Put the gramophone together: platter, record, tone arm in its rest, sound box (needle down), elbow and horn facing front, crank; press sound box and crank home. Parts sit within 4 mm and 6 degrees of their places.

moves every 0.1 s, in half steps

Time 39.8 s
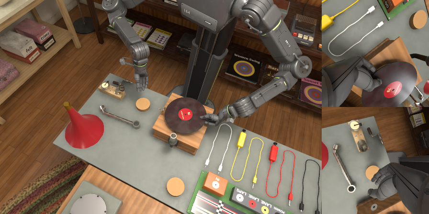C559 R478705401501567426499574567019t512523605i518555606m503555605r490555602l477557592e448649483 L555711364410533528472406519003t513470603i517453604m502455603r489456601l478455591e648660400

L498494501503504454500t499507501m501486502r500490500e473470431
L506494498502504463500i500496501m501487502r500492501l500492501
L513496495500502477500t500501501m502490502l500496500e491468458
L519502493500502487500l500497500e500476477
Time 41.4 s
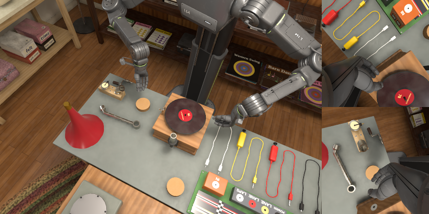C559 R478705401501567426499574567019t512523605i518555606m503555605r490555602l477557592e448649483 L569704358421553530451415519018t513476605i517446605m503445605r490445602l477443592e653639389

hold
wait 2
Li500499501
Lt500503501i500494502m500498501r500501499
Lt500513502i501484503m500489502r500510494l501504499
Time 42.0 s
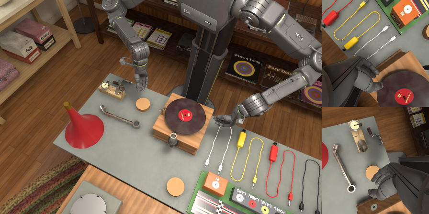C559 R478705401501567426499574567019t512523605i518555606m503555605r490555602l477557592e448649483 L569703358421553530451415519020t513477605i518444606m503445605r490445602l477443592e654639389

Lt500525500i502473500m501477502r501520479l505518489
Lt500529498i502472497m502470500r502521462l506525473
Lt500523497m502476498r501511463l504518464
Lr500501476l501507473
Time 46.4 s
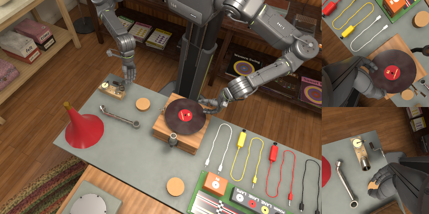C559 R462705413501567426499574567019t512523605i518555606m503555605r490555602l477557592e433649496 L553693370421553531451415519054t513494604i520428605m505427605r492467556l482467550e639637402

B503434499
B504432499
B504433499
B503436500
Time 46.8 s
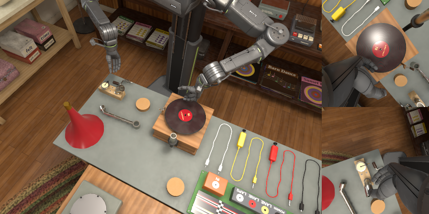C559 R438705432501567426499574567019t512523605i518555606m503555605r490555602l477557592e411649512 L529693389421553531451415519054t513494604i520428605m505427605r492467556l482467550e617637419

B503442499
B503451499
B502461499
L508502497500500500500 B501473500
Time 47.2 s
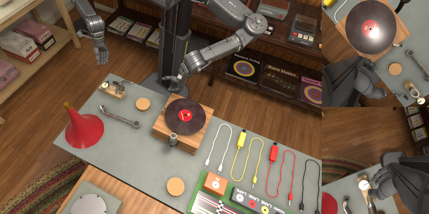C559 R422705445501567425499575567019t512523605i518555606m503555605r490555602l477557592e395649525 L513693402421553531451415519054t513494604i520428605m505427605r492467556l482467550e601637432

B501486500
hold
hold
L504500499
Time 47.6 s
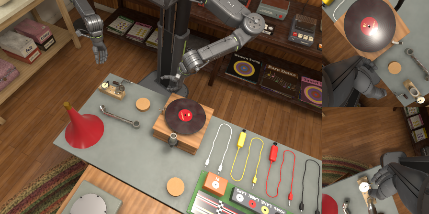C559 R421705445501567426499574567019t512523605i518555606m503555605r490555602l477557592e392649527 L512694402421553531451415519054t513494604i520428605m505427605r492467556l482467550e598637434

hold
hold
hold
hold
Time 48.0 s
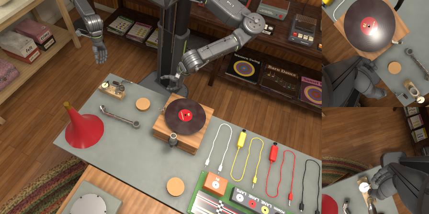C559 R421705446501567426499574567019t512523605i518555606m503555605r490555602l477557592e392649528 L512693402421553531451415519054t513494604i520428605m505427605r492467556l482467550e598637434

hold
hold
hold
hold
L496498501
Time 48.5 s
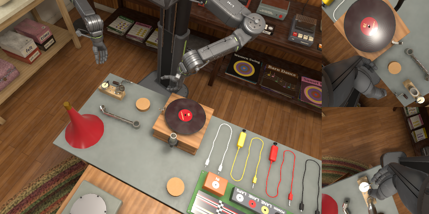C559 R421705445501567426499574567019t512523605i518555606m503555605r490555602l477557592e392649528 L512693402421553531451415519054t513494604i520428605m505427605r492467556l482467550e598637434

L484498491499500496500
L470500477497500492500
L462500465496500489500e455464433
L457490456492500484500
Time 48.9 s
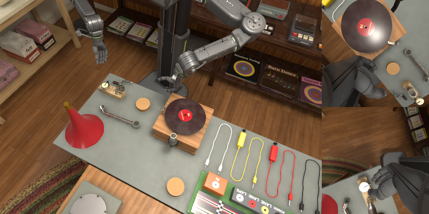C559 R421705445501567426499574567019t512523605i518555606m503555605r490555602l477557592e392649528 L508694399423555531448417520054t513494604i520428605m505427605r492467556l482467550e594632427

L454478455491500480500
L448468457489500476500e431552457
L443466461489502474500e423512440
L445468460489502474500e422468430
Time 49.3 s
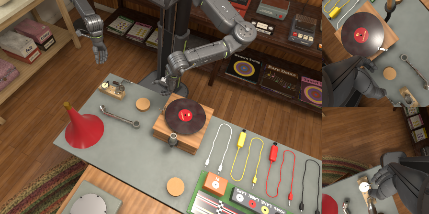C559 R421705445500567426499574567019t512523605i518555606m503555605r490555602l477557592e392649527 L501691392429565528439424523054t513494604i520428605m505427605r492467556l482467550e585638420

L450474461488500472500e424442430
L456478460488500472500e426428435
L455490457485500469500e409422435
L448504451482500462500e383422436
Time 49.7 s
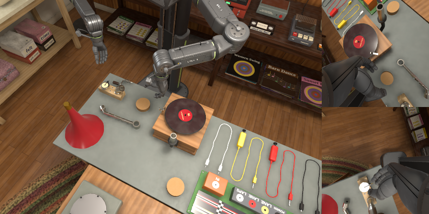C559 R421705445501567426499574567019t512523605i518555606m503555605r490555602l477557592e392649528 L495689387438575525431433527054t513494604i520428605m505427605r492467556l482467550e573629410

L442530444479500454500e355436439
L439558441478500451500e338460452
L440588445476500451500e322484466
L445612454478500455500e316504483
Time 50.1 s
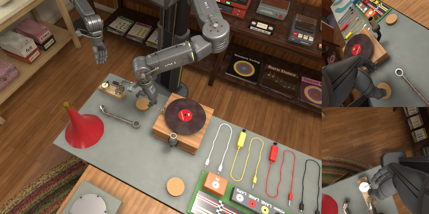C559 R421705445501567426499574567019t512523605i518555606m503555605r490555602l477557592e392649528 L486695378457588518418453532054t513494604i520428605m505427605r492467556l482467550e550622401

L453628464480500461500e320528501
L460636472483502464500e329554521
L468630482485502471500
L473618490489502481500
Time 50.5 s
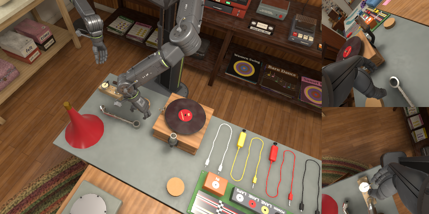C559 R421705445501567426499574567019t512523605i518555606m503555605r490555602l477557592e392649528 L479717370480597509409478536054t513494604i520428605m505427605r492467556l482467550e524627402

L483590500
hold
L498528507499500498500
L502510506
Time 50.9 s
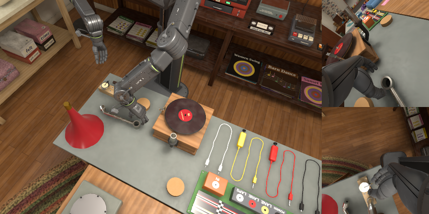C559 R421705446501567426499574567019t512523605i518555606m503555605r490555602l477557592e392649528 L477728370484599506409483537054t513494604i520428605m505427605r492467556l482467550e516636406

hold
hold
hold
hold
L496518506
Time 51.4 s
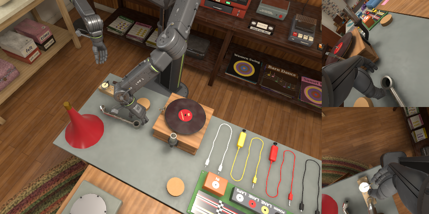C559 R421705446501567426499574567019t512523605i518555606m503555605r490555602l477557592e392649528 L477729370484599506409483537054t513494604i520428605m505427605r492467556l482467550e515637406

L492536507
L490552508
L492556507
L493550505
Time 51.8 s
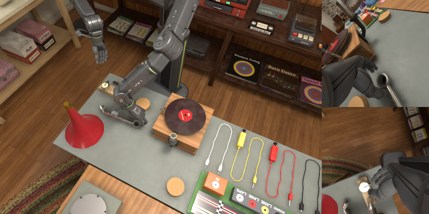C559 R421705446501567426499574567019t512523605i518555606m503555605r490555602l477557592e392649528 L475735370485599507409483537054t513494604i520428605m505427605r492467556l482467550e511642410

L498542505
L501526504
hold
hold
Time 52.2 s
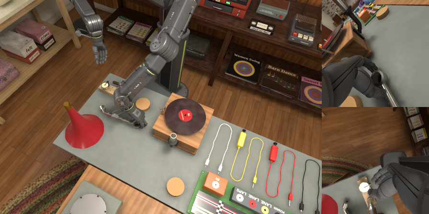C559 R421705446501567426499574567019t512523605i518555606m503555605r490555602l477557592e392649528 L475741371485599506409483537054t513494604i520428605m505427605r492467556l482467550e508648413

hold
hold
Lt500494500i500504500m500505500
hold
Li500504500m500505500
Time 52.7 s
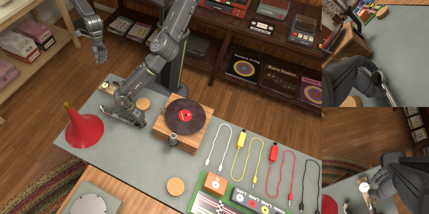C559 R421705446501567426499574567019t512523605i518555606m503555605r490555602l477557592e392649528 L475741371484599506409483537050t512493604i520431605m505430605r492467556l482467550e508648413

Lt500495500i500505500m500505500
Lt500495500i500505500m500505500
Lt500495500i501500500m500505500
Li500499500m500499500
hold
Lt500494500
hold
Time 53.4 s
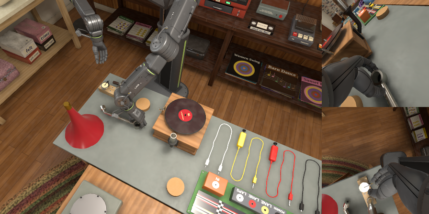C559 R421705446501567426499574567019t512523605i518555606m503555605r490555602l477557592e392649528 L475741371484599506409483537045t512490604i520432606m505432605r492467556l482467550e509647413

hold
Lt501495500
hold
Lt501495500
hold
Lt501493499i500503499m500503499
Lt502477495i499511498m500511497r500500498l501500499
Lt504463488i498519496m500518494l501500498
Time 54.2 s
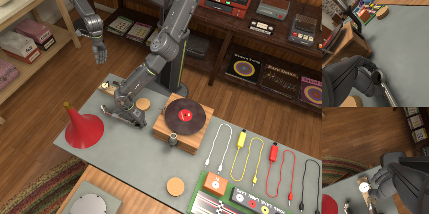C559 R421705446501567426499574567019t512523605i518555606m503555605r490555602l477557592e392649528 L475740371484598506409483537041t512487604i520433605m505434605r492467555l482467549e509647413

L501490502t504461486i498520496m500519494r500500497
L501470502t504464485i498521495m500520493l501500498
L501448502i498522495m499521493r500500498l501500498
L501432502t505464484r500500498e523440469
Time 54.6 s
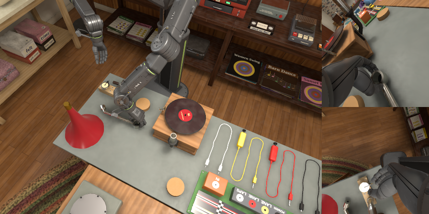C559 R421705445501567426499574567019t512523605i518555606m503555605r490555602l477557592e392649528 L475738371484599506409483537032t512482604i520437605m505437604r492467552l483467547e510645411

L503436503t505462483i498520495r500500498l500500498
Lt505464482i498520494m500519493r500500498l500500498
L501476504
Lt505463482r500500498l500499498
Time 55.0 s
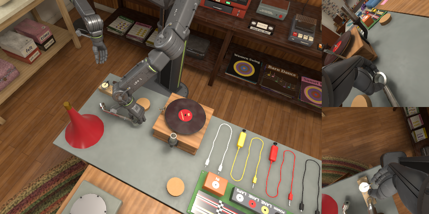C559 R421705446501567426499574567019t512523605i518555606m503555605r490555602l477557592e392649528 L475730371485599506409484537025t512480604i519442605m504442604r492467550l482467545e513638408

hold
hold
hold
L505472496503508508500r500499499l500499499
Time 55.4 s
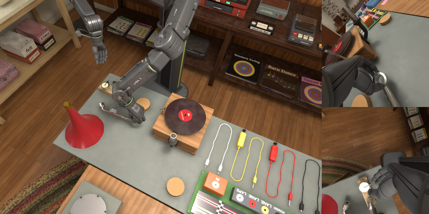C559 R421705445501567426499574567019t512523605i518555606m503555605r490555602l477557592e392649528 L475730371485599506409484537025t512480604i519443605m504443604r492467549l482466543e513638407

L510444488504518511500
L522412473508530516500
L534394458509540520500
L547384443510544522500i499517494r499499499
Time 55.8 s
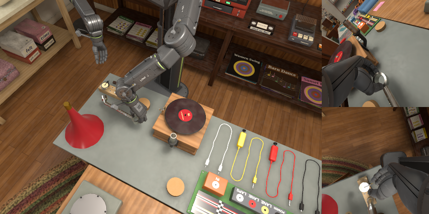C559 R421705445501567426499574567019t512523605i518555606m503555605r490555602l477557592e392649528 L478717366478597512417475550025t512480604i519443605m504443604r492466548l482465543e522629403

L557382433510546522500e609432478
L567384425509546520500e604436488
L574390422509548520500
L582396420509546518500r500498500
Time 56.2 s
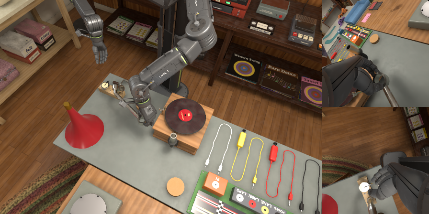C559 R421705445501567426499574567019t512523605i518555606m503555605r490555602l477557592e392649528 L487700355473593523435464567025t512480604i520443604m504443604r491465547l482465543e540619400

L588402420508546516500
L596410419507544514500
L601418421507544513500
L608428421506544511500
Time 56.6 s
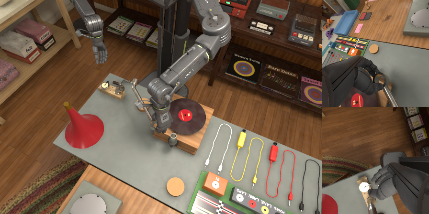C559 R421705445501567426499574567019t512523605i518555606m503555605r490555602l477557592e392649528 L502686342472590534455457578025t511480604i520443604m504443604r491463547l482465543e552615401

L610440427505542507500
L601464438504536505500
L584486455503528503500
L554498474501518502500
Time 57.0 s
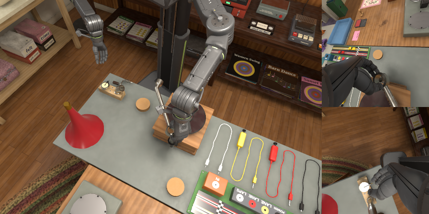C559 R421705445501567426499574567019t512523605i518555606m503555605r490555602l477557592e392649528 L518681333477588541472454584025t511480604i520443604m504443604r491463547l482465543e555616402

L528502490500510500500
hold
hold
hold
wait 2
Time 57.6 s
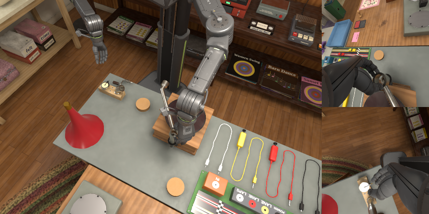C559 R421705445501567426499574567019t512523605i518555606m503555605r490555602l477557592e392649528 L520681332478589541474454585025t511480604i520443604m504443604r491463547l482465543e555617402

hold
L498496507
hold
hold
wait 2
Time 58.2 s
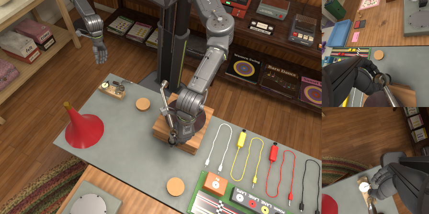C559 R421705445501567426499574567019t512523605i518555606m503555605r490555602l477557592e392649528 L520681332478589541474454585025t511480604i520443604m504443604r491463547l482465543e556617402

L501512504503500497500
L504528505504500492500
L504538505
L504536505502498493500
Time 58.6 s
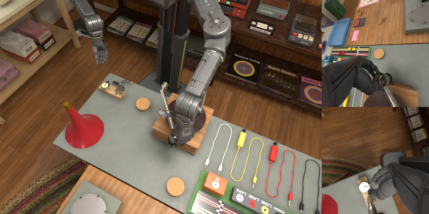C559 R421705445501567426499574567019t512523605i518555606m503555605r490555602l477557592e392649528 L520686332481589542473454585025t511480604i520443604m504443604r491463547l482465543e553618402

L500528506
L499518509
L498510513497500499500e502496499
L499504515495500498500
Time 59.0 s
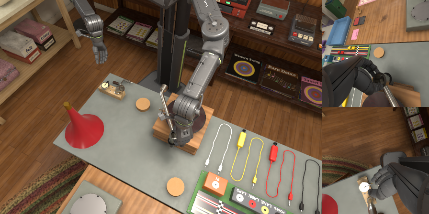C559 R421705445501567426499574567019t512523605i518555606m503555605r490555602l477557592e392649528 L520689333482589541472455585025t511480604i520443604m504443604r491463547l482465543e553620402

L499502515488500496500
L497500516481500494500
L498502513476500494500
L498502513476500494500
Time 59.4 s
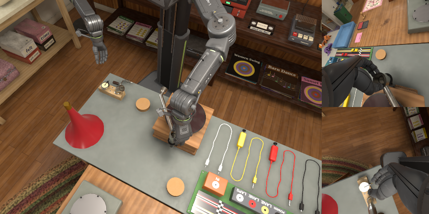C559 R421705445501567426499574567019t512523605i518555606m503555605r490555602l477557592e392649528 L520690334485594532470465589025t511480604i520443604m504443604r491463547l482465543e558617403

hold
L498500507491500499500
hold
hold
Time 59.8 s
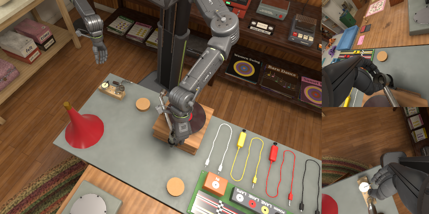C559 R421705445501567426499574567019t512523605i518555606m503555605r490555602l477557592e392649528 L520691334486595527470470591025t511480604i520443604m504443604r491463547l482465543e560617403

hold
hold
L499508504499500498500
L499520503499502498500
L497532503499502496500
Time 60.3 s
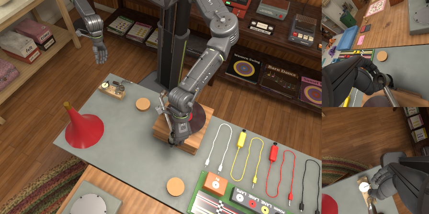C559 R421705445501567426499574567019t512523605i518555606m503555605r490555602l477557592e392649528 L520693334487596526470471591025t511480604i520443604m504443604r491463547l482465543e560617403

L497536503499502496500
L499536504
L499532504
L501534504
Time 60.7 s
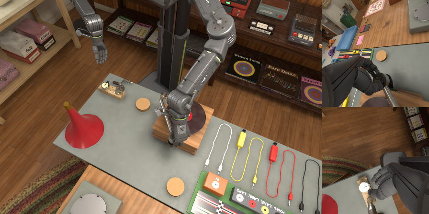C559 R421705446501567425499575567019t512523605i518555606m503555605r490555602l477557592e392649528 L520696334488596525470473591025t511480604i520444604m504443604r491463547l482465543e558619403

L501542502
L501542502
hold
hold
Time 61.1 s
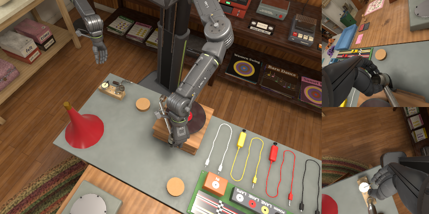C559 R421705446501567426499574567019t512523605i518555606m503555605r490555602l477557592e392649527 L520701334489596525470473591026t509482604i520444604m504444603r491463547l482465543e556621402

hold
hold
hold
L499510503500502500500t506468489i498512497m500512496
Lt502489498i499504499m500504499
